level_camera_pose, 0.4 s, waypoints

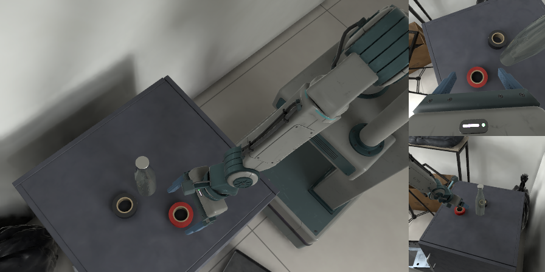R 30 958 215, -51 83 -22, -42 -2 91, 99. Camera 1028, 8 92 39, 100 -9 0
R507739304449583478458498591099

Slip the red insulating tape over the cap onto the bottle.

R508743304446581478462499593099
